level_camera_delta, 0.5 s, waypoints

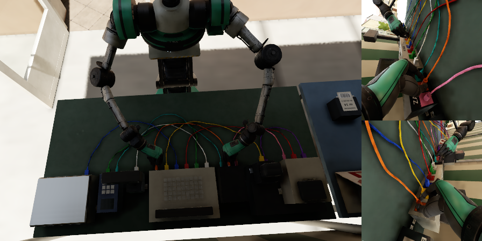R -138 1053 188, 2 76 -64, 100 1 4, 2, tips 15 34 124, 16 58 126, 7 45 63, -10 43 56, -22 41 51. L 219 1053 206, 2 80 -60, 100 0 4, 3, tips 15 -34 124, 16 -57 126, 7 -45 63, -10 -43 56, -22 -42 51. Base. Camera 1099, -2 93 37, 100 2 0

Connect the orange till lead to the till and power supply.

R500501493500500500498t501512497i502488496m500500500r500500500l501500501 L501501493500500500497t502487496i502513496m500500500r500500500l500500500 B500500500
